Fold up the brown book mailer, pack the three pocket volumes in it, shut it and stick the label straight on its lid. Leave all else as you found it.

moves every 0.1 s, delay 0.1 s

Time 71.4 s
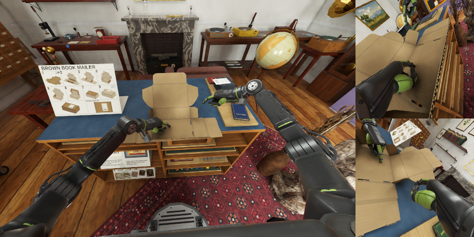C547 R554614383482598512418479554000t533580594i529610621m506540565r490537562l478537556e600585296 L474638356514598513431519430000t532422595i529390621m506460564r490462559l478463555e404609274 E496547

Rt501494506i498499501
Rt500478520i494499501m500501502r500501499
Rt492445532i490497502m500502506r500500502l501501501
Rt487425524i492496502m501501507r500502505l501500502 Li499515505
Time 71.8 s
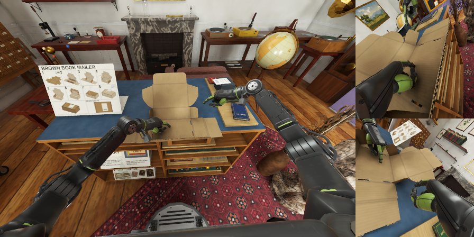C547 R554614383482598512418479554004t533556616i523609623m506541567r490538560l478537555e600585296 L474638355514598513431519430000t532422595i529390621m506460564r490462559l478463555e404609274 E496547

Rt484435509i493497501m501503508r500501504l501501504
Rt488462497m500502505
Rt493482496r500500502l500501502 Li499514504
Rr500501501 Li499513504
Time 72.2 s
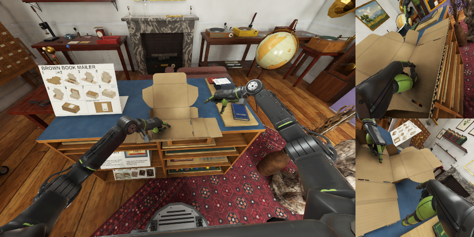C547 R554614383482598512418479554068t516491624i516606624m506543574r490539564l479538559e600585296 L474638356514598513432519430000t532422595i529390622m506460564r490462559l478463555e404609274 E496547

R499500499t499505500i499495501r500502502l500501501
R492497497504494499500t500504501
R485495495507487499500t500507500i500495501
R481493494509483499500t500506500i500492501 Li498513503
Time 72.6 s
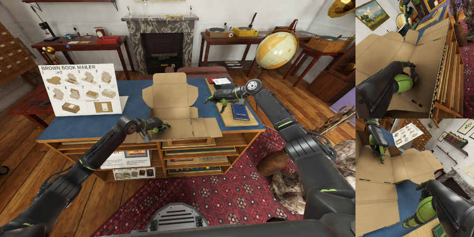C547 R551612382482597515414477545062t515494624i515601625m506543574r490540566l479539560e599586296 L474638356514598513432519430000t532422595i529390622m506460564r490462559l478463555e404609274 E496547

R481493494509483498500
R481493494510483498500t500506500i500494500
R481493493509483498500t500506500i500496500 Li498514504
R481492493509483499500t500506500i500496500
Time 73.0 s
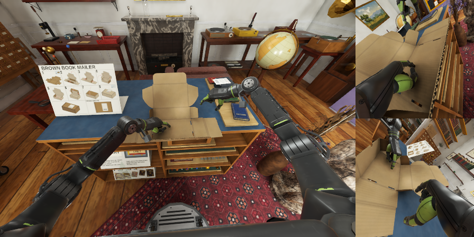C547 R543609380480595524405475518050t515503624i515592625m506543574r490541566l479539560e596586298 L474638355514598513431519430000t532422595i529390621m506460564r490462559l478463555e405609274 E496547

R482493494509483499500t500506500i500495500 Li499515504
R482493494509483499500t500505500i500495500
R481495495509484498500t500505500i500495500
R484501497507487499500t500505500i500495500
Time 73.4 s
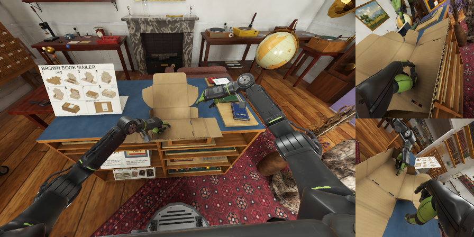C547 R535606378475592531403477491040t515509624i515586625m506543574r490541566l479539560e593586301 L474638355514598513431519430000t532422595i529390621m506460564r490462559l478463555e405609274 E496547

R487508500505491499500t500504500i500495500
R491512503502495500500t500504500i500495500
R493515504t500503500i500495500 Li498515505
R495516505500500500500t500503500i500495500
